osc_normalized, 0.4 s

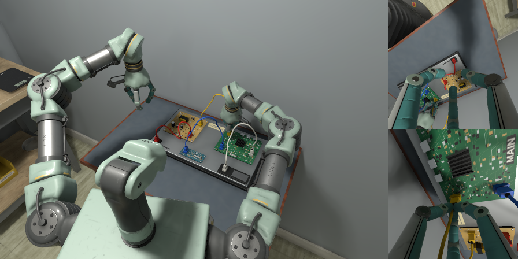R 673 -183 929, 24 -3 -97, -36 93 -12, 0, tips 0 -9 144, 7 5 144, -3 3 142. L 546 170 1128, 0 -1 -100, 34 94 0, 37, tips 0 26 147, 23 -13 146, -22 -13 146. Base. Camera -180 -137 1744, 70 10 -71, 15 -99 1

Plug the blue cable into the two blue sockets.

[0.005, -0.004, 0.039, 0.000, 0.000, 0.000, 1.00, 0.000, -0.058, 0.015, 0.061, 0.036, 0.024, -0.062, 0.032, 0.024, 0.002, 0.001, -0.002, 0.000, 0.000, 0.000, 0.48, 0.000, 0.000, 0.000, 0.000, 0.000, 0.000, 0.000, 0.000, 0.000, 0.000, 0.000, 0.000]
